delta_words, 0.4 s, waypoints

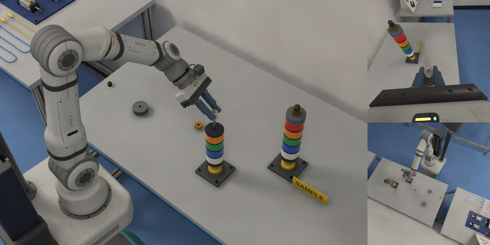R 24 1136 1022, 60 71 -38, -53 0 -85, 22. Base. Camera 2194, -4 75 66, 100 6 0

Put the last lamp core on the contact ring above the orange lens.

R down 46 ccw 1 close 12 B500500500
